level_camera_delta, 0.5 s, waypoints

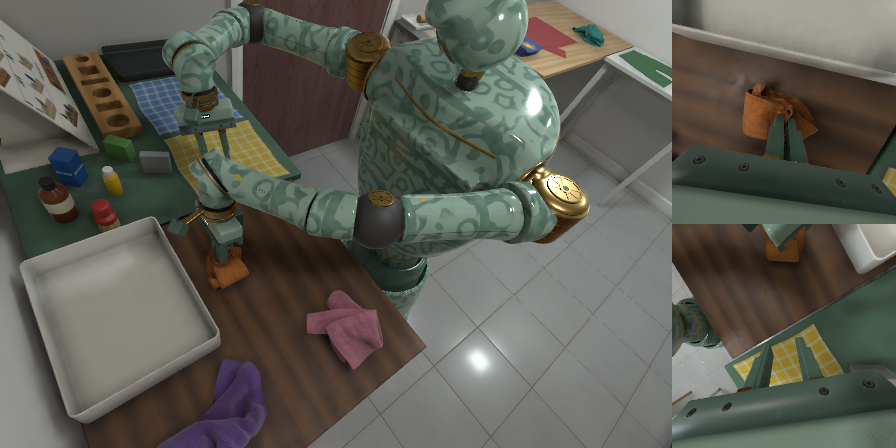R -146 583 601, 23 95 -20, -93 16 -32, 32. L -106 676 407, 3 99 -17, -59 15 79, 4. Base. Camera 716, 17 78 61, 98 -21 0

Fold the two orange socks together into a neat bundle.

R500500500500500500536 L495498506504500503525 B500500500
